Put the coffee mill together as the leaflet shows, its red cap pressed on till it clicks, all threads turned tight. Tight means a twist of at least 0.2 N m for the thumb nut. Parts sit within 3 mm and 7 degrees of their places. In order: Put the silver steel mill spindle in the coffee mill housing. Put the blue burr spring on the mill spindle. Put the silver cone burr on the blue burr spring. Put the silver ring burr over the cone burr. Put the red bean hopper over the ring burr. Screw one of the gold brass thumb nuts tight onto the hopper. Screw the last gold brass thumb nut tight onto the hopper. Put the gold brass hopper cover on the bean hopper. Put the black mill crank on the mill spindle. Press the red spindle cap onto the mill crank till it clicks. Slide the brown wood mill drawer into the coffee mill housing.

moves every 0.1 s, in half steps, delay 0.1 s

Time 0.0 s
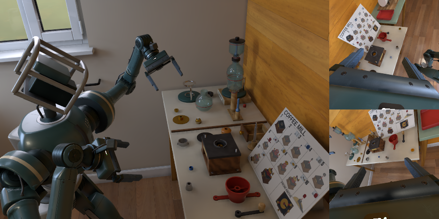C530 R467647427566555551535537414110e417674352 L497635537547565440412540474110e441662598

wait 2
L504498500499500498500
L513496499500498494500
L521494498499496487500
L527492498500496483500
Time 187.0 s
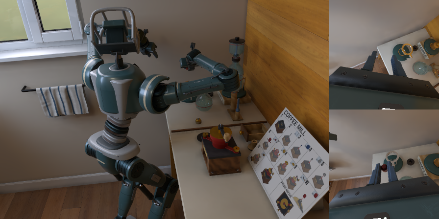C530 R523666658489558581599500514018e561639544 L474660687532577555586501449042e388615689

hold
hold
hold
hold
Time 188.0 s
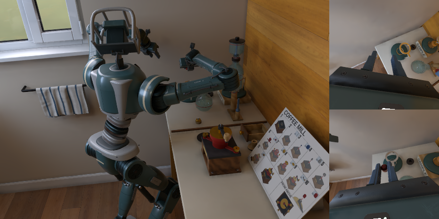C530 R525666656492557581599500510018e561638543 L478660685534577553584500446042e393615690

B496490451
B495488444
B494487438
B494486432
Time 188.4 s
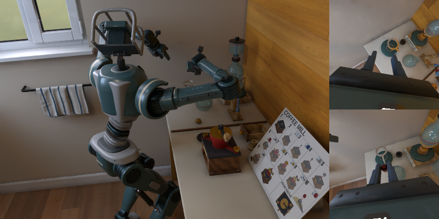C530 R537666638503557582600500496018e557638521 L495660674541578548576500434042e411615691

B494485426
B493485422
B493484420
B493483419
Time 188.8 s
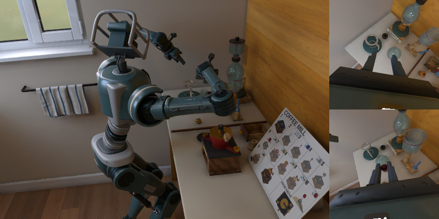C530 R551666608521557579597500475018e544638490 L517660652550578538560501420042e439615687

B493483418
R500500500 B492484418
B493484419
B493484423
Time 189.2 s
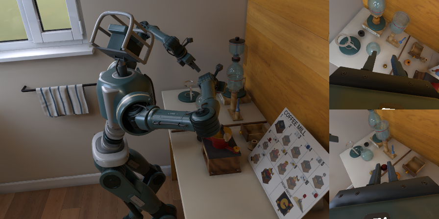C530 R558666571539557572588500452018e523638458 L536660622558578525538501408042e468615675

B494485427
B494486431
B495487437
B495489444
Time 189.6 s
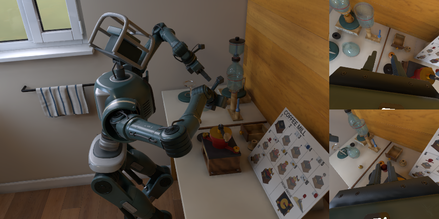C530 R556666538554557561575500434018e497638435 L546659592562578511517501401042e492615659

B496490451
B496492459
B497493468
B498495477
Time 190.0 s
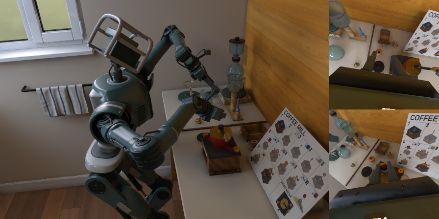C530 R551666516563557552564500423018e477638423 L549659571563577502502501400042e505615645

B499497487
hold
hold
hold
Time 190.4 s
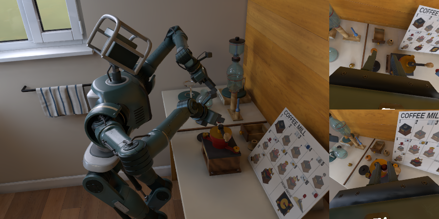C530 R548666509565557549560500420018e470638420 L549659564563577499497501400042e509615640

hold
R490512502500508500500
R481526507500516500500
R486542523502518499500
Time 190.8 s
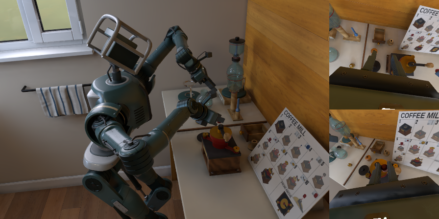C530 R548667510566557548559500419018e470638420 L549659564563577499497501400042e509615640

R497550540502512499500
R506540553500506500500
R511524554
R510510537e537498528
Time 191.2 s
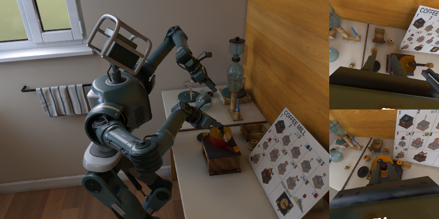C530 R546676517571557542551500414018e479641425 L549659564563577499497501400042e509615640

R504502516e514494514
R501500504
R500500500
hold
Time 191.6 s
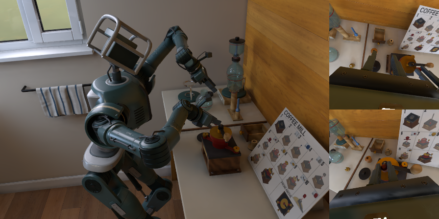C530 R548677522571557542551500414018e484641429 L549660564563577499497501400042e509615640

hold
hold
R512502508
R525504514
R528506517
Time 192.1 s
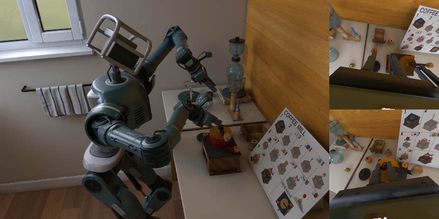C530 R549677523571557542551500414018e485641429 L549659564563577499497501400042e509615640

R522508513
hold
R503502503
hold
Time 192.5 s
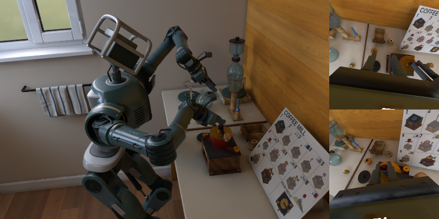C530 R553678526571557542551500414018e488642432 L549659564563577499497501400042e509615640

R500500500
hold
R500504500
R500508500
R500512500
R499512498
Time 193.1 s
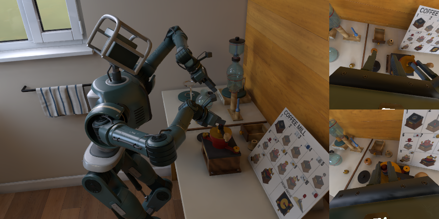C530 R553680525571557542551500414018e488642432 L549659564563577499497501400042e509615640

R500512500
R500510500
R500506500
hold
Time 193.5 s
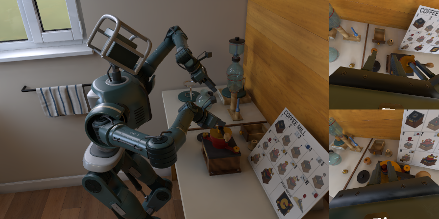C530 R553681525571556542551500414018e489644432 L549659565563577499497500400042e509615640

R500500500
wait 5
R500502500
R500506500
R500508500
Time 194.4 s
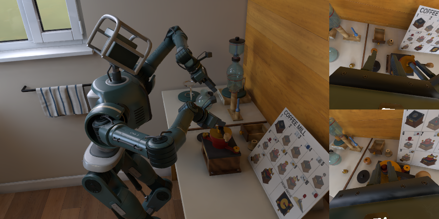C530 R553681525571557542551500414018e489644432 L549659564563577499497500400042e509615640

R500512500
R500516500
R500520500
R502500499500500500500
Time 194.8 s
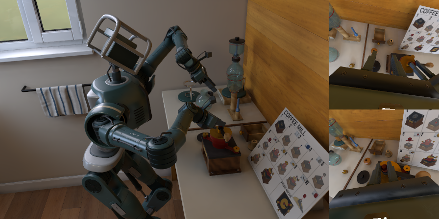C530 R553681526572556542551500414018e489645432 L549659565563577499497500400042e509615640

R500502500499500503500
hold
R500500500
hold
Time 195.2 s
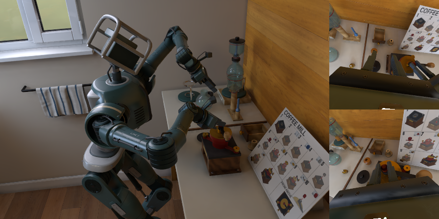C530 R553682526571556542551500414018e489645432 L549660565563578499497501400042e509615640

hold
R500500500500500500517
R500500500501500502500
hold
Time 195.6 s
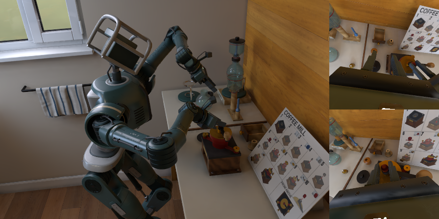C530 R553682525571557542551500414033e489645432 L549659565563577499497500400042e509615640

hold
hold
hold
R485482491 L519520503501498502540
R471464481498500501525 L537540507500498506540
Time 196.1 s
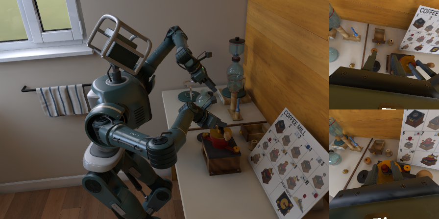C530 R553681525571557542551501414035e489645432 L549660565563577499497500400042e509615640

R469454471 L556562510499496509540
R476452462498502505500 L565574513499496509540
R500454440492504512500e454458477 L568584514500496511540
R522458420488504518500 L568586514500494511538
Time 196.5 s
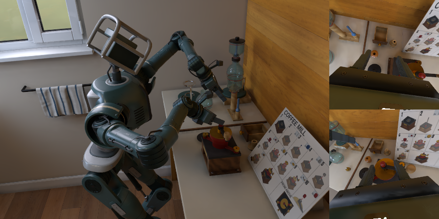C530 R547671518569559541550500413058e482640427 L562674567558582500500500400076e514622640

R533466411487504522500 L567588512501494508500e527534487
R533478409487506522500 L567588512501496508500e527534482
R528490424489504520500 L565588513499496509500e527538481
R519500445491504515500 L563590511499496509500
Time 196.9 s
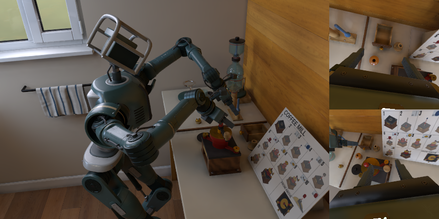C530 R554665498560574531547500412060e474634423 L578695570550586503505501400110e521632636

R510502472 L560592510499496507500
L556588510499496507500
L544578508
R500502500 L532562504
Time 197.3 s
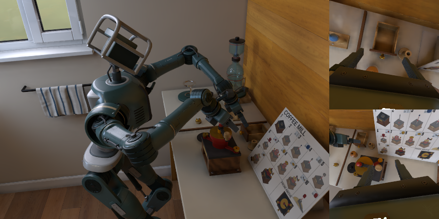C530 R556665494558576529546499411060e474634423 L589714572546589504507501400110e527642631

L517536500500500500500
L506514500
L502502499
hold
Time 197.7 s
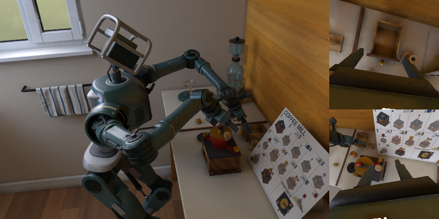C530 R556665494558576529546499411060e474634423 L591719572545589504507501400110e528645629

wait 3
L499502498
L499508498
L499512496
L499512498e502500495
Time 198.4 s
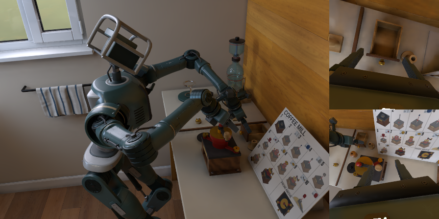C530 R556665494558576529546499411060e474634423 L591720572546589504507500400110e528645629

L500510500e502498495
L500510500
L500512500
L500512500
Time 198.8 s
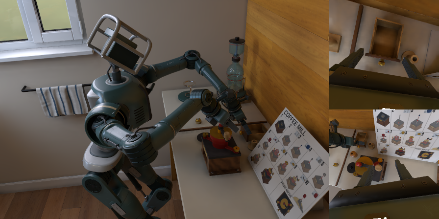C530 R556665494558576529546499411060e474634423 L591722571546589504507500400110e528645628

L500512500
L500512500500498500500
L500512500
L500512500500500500500
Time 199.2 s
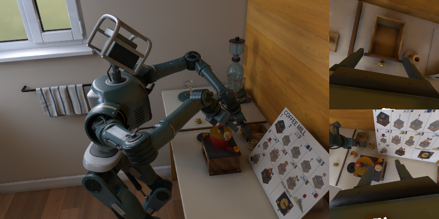C530 R556665494558576529546499411060e474634423 L591725571545589504508500400110e529647628

L500512500
L500510500
L500510500
L500508500
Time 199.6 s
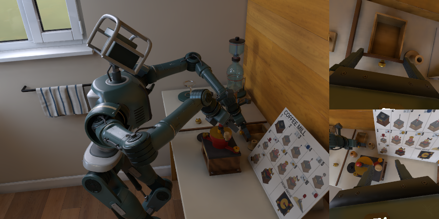C530 R556665494558576529546499411060e474634423 L591727571545589504508500400110e529648627

L500506500
hold
hold
hold
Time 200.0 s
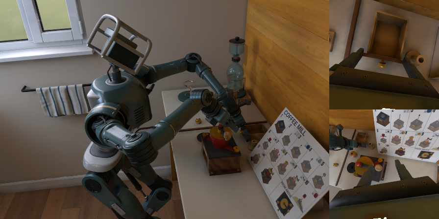C530 R556665494558576529546499411060e474634423 L591728571545589504508500400110e529649627

hold
hold
L500500500500500500485
hold
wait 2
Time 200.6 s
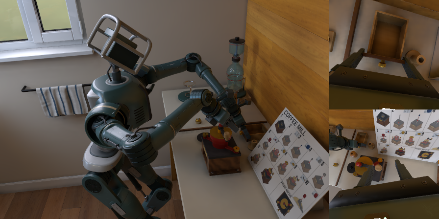C530 R556665494558576529546499411060e474634423 L591728571545589504508500400105e529649627

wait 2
L500488500
L500480500
L500480500
L500490500
L500494500
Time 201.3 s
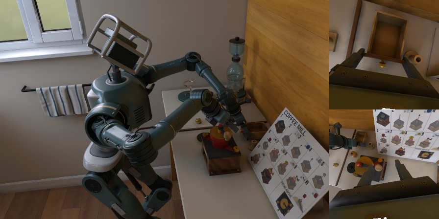C530 R556665494558576529546499411060e474634423 L591725571545589504508500400105e529647628

hold
hold
hold
hold
L500476500
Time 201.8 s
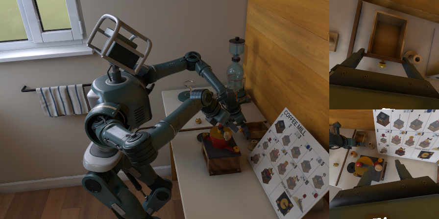C530 R556665494558576529546499411060e474634423 L591725571545589504508500400105e529647628

L499452503
L494432511
L487426522e478458530
L482416535
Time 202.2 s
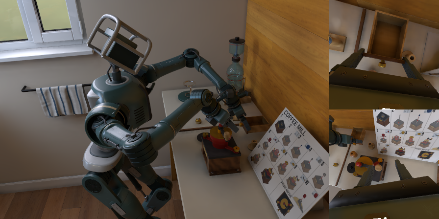C530 R556665494558576529546499411060e474634423 L590714573545589504508500400105e527643630

L477410544
L476406546
L472408548
L463408541500502500500
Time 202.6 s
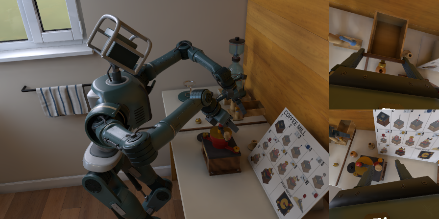C530 R556665494558576529546499411060e474634423 L585695582546589504508500400105e520635640

L450414531
L432430508500502500500e463474530
L415452487500502500500e468474522
L406478465500504500500
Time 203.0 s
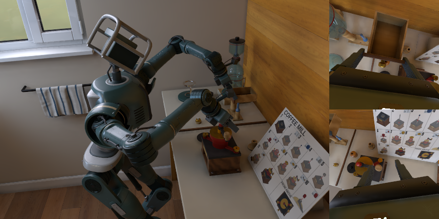C530 R556665494558576529546499411060e474634423 L573678587546589503506500400105e511630649

L405498452
L407506445501504502500
L407508440
L411508434500502500500e517464457
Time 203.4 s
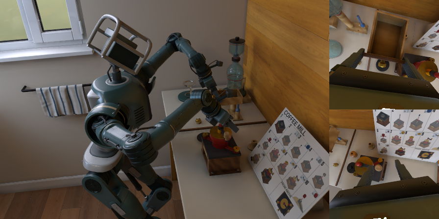C530 R556665494558576529546499411060e474634423 L551677575546589502503501400105e509625648

L414506431500502500500e520458442
L418502425e525456428
L422498424e525456417
L427496420500502500500e520454406
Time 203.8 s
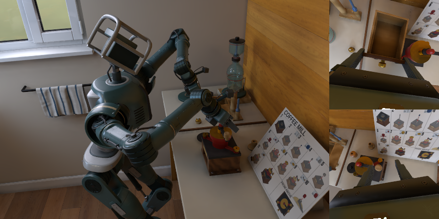C530 R556665494558576529546499411060e474634423 L533678560546589502503501400105e514615633

R500500500 L430496416e513456398
L431494414e508460391
L432492415e500464392
L432492415e493470391
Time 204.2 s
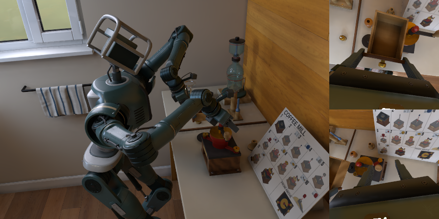C530 R556665494558576529546499411060e474634423 L520677545546589502502502400105e516608615

L432494415e485476392
L434496417e477480395
L435504418e472488397
L441530429e476502402
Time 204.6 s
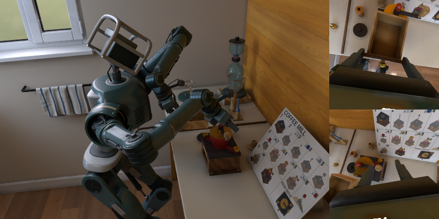C530 R556665494558576529546499411060e474634423 L504676525546589503502502400105e511602586

L454560445500502500500e484514412
L477584475498504501500
L499600503
L513604521500502500500
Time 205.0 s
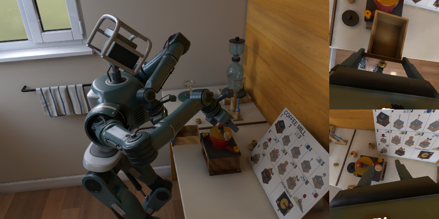C530 R556665494558576529546499411060e474634423 L498690518546589501501501400105e510605573

L515602526500502500500
L516602528500504500500
L517598526
L514584514e524562475
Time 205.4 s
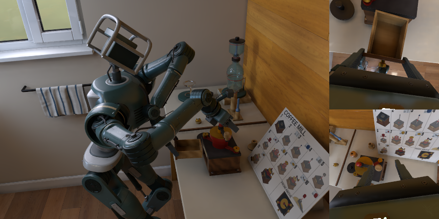C530 R556665494558576529546499411060e474634423 L502715524546589500499501400105e515617565

L510566503e535574486
L506538498e529560497
L503514497e516532502
Le511520506
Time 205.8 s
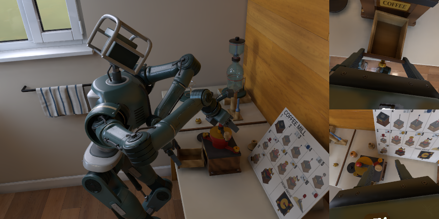C530 R556665494558576529546499411060e474634423 L503724524546589501499501400105e520627564

L500500500
Le506510504
hold
hold
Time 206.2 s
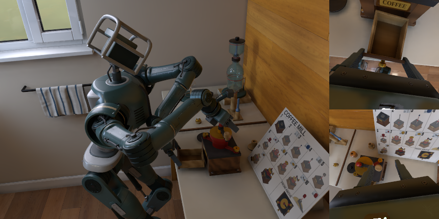C530 R556665494558576529546499411060e474634423 L503724524546589500499501400105e522631565

L500498500
L504498500
L508496499499502498500
L513496499
L512498502
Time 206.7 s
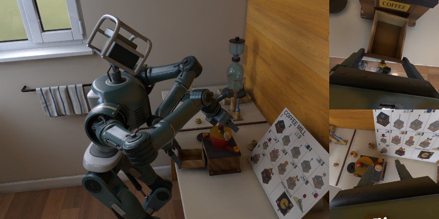C530 R556665494558576529546499411060e474634423 L504724524546589500498501400105e522630566

L510500503
L509500505502498499500
L507500506502496499500
L505498502500494500500
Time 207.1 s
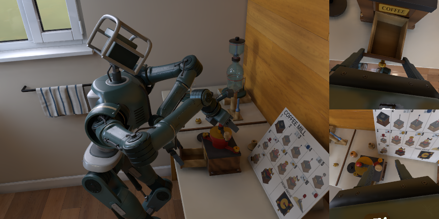C530 R556665494558576529546499411060e474634423 L506724524546589501499502400105e523630567

L506498498500492500500
L509500494500490500500
L509500494500490500500
L507500495500492500500
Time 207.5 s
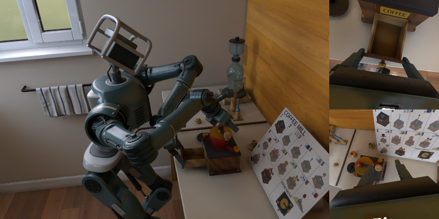C530 R556665494558576529546499411060e474634423 L508724523546589503504501400105e523631567

L509500496501494497500
L512500497
L508498499500498500500
hold
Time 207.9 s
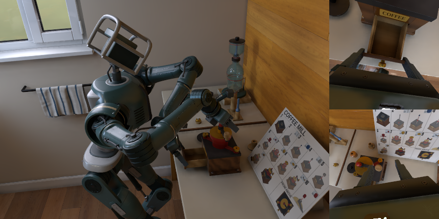C530 R556665494558576529546499411060e474634423 L510724523546588505507502400105e523631567

hold
L503500501
L518500501
L534500504
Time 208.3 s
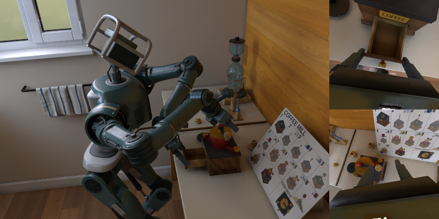C530 R556665494558576529546499411060e474634423 L510724523546589504507501400105e523631568

L544500502
L546500503
L544500502
L542500503
